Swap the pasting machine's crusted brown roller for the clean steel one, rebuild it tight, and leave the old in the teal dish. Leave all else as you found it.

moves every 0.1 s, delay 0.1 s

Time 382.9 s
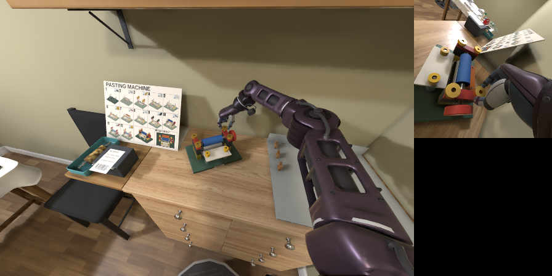C543 R518602380501600499401501514011t512523604i513555605m506538552r491536547l482535543e559553317

hold
hold
R500498499
R500497499
R499496499
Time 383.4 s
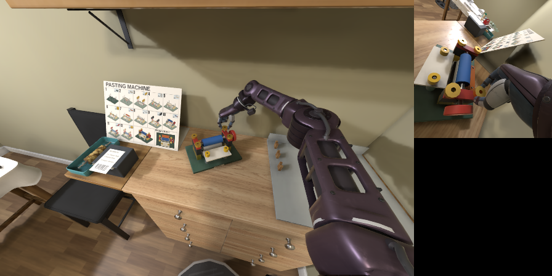C543 R518602380501600499401501514011t512523604i513555605m506538552r491536547l482535543e559553317

R499496498
hold
R499498499
hold
hold
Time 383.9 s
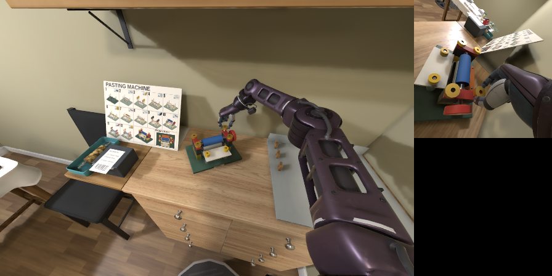C543 R518601380501600499401501514011t512523604i513555605m506538552r491536547l482535543e559553317

hold
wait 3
R499500498
R499501498500499500500
R499503498
R499504499
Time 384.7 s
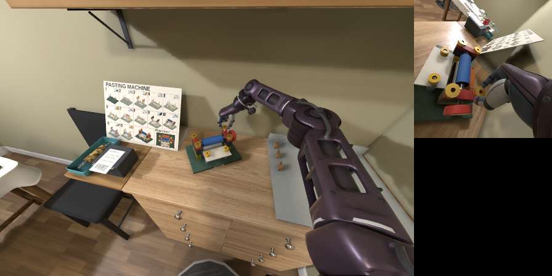C543 R518601380501600498401501513011t512523604i513555605m506538552r491536547l482535543e559553317

R499504499
R499504499
R499499499
hold
hold
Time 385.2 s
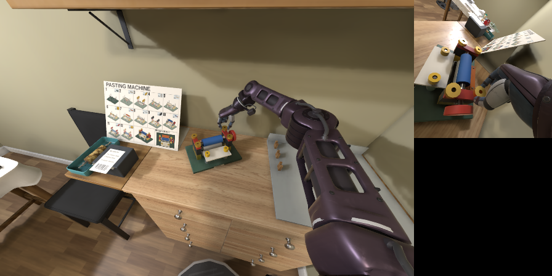C543 R518602380501600499401501513011t512523604i513555605m506538552r491536547l482535543e558554317

hold
hold
hold
R499498499
R499497499t501519493
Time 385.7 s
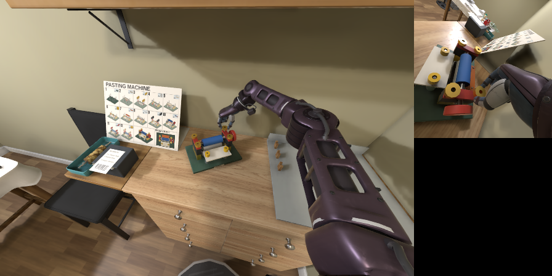C543 R518602380501600498401501513011t512523604i513555605m506538552r491536547l482535543e558553317

R499496499
R499496498
hold
hold
hold
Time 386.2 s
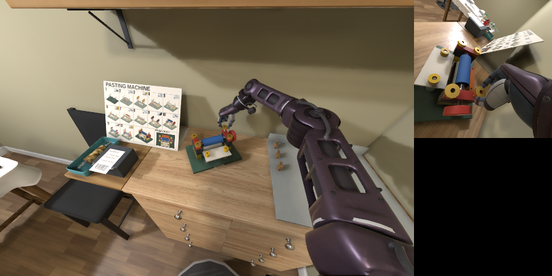C543 R518601380501600498401501513011t511524604i513555605m506538552r491536547l482535543e558553317

R499499500
R499500500501500501500
R500501500
R500502499
R499503499501500500500
R499504499
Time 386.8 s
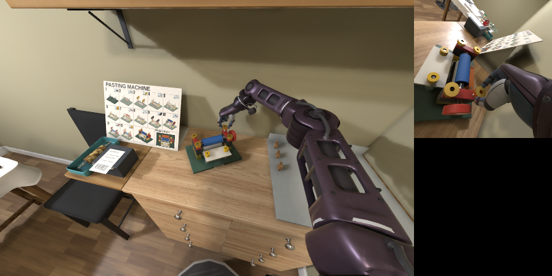C543 R518601380500600499401500513011t511524604i513555605m506538552r491536547l482535543e558554317

R499503499
R499503499
hold
hold
R499500499
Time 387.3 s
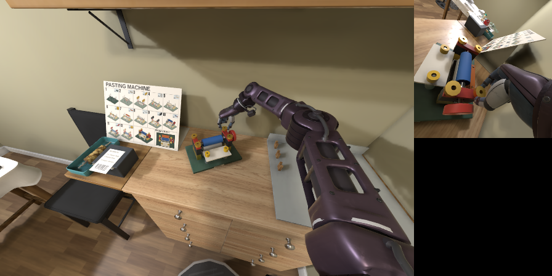C543 R518603381500600500401500513011t511523604i513555605m506538552r491536547l482535543e559555317

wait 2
Rt503519494
R499499499500504500500
R500499499500520500500
R500499499500538500500e536482485
R500499499500547500500
R499499499500547500500
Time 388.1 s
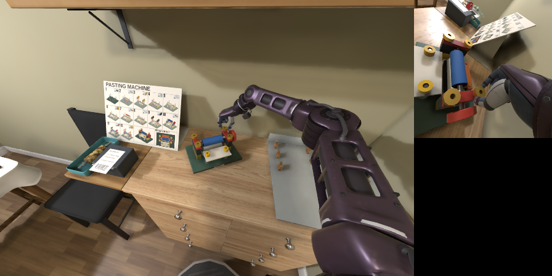C543 R518603381500600500411500545011t512523604i513555605m506538552r491536547l482535543e566551314

R499499499500544501500
R499499498500541501500
R499499498500537501500e491476499
R499497499500524500500
R499495499e501501500
